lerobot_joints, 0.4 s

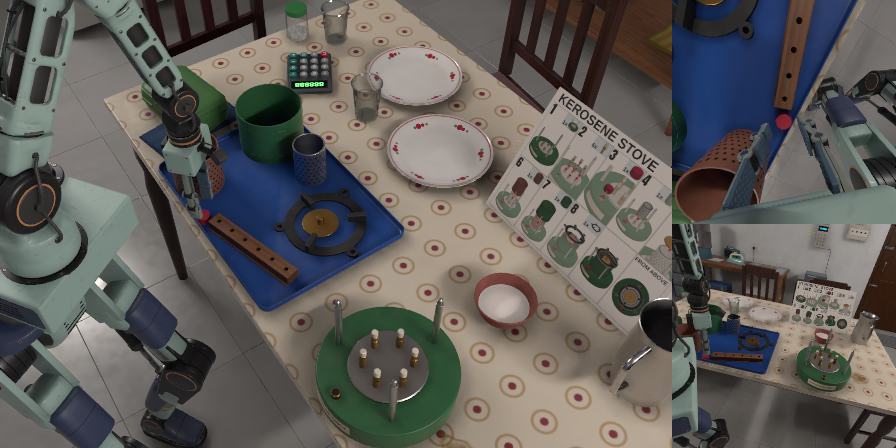R joints -80 30 -7 134 11 16 56, 127 324 832, 0 0 -100, 12 -99 0, 46. Torso joints 369. Base. Camera 803 -515 1958, -26 60 -76, 93 38 -2
{"j1.pos": -79.6, "j2.pos": 29.9, "j3.pos": -6.7, "j4.pos": 134.2, "j5.pos": 11.4, "j6.pos": 16.2, "j7.pos": 56.0, "grip.pos": 34, "t1.pos": 369.0, "forward.pos": 0.0, "left.pos": 0.0, "turn_left.pos": 0.0}

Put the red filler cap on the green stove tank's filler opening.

{"j1.pos": -79.3, "j2.pos": 33.4, "j3.pos": -5.0, "j4.pos": 133.9, "j5.pos": 13.0, "j6.pos": 12.5, "j7.pos": 56.3, "grip.pos": 34, "t1.pos": 369.0, "forward.pos": -0.1, "left.pos": 0.2, "turn_left.pos": 0.0}
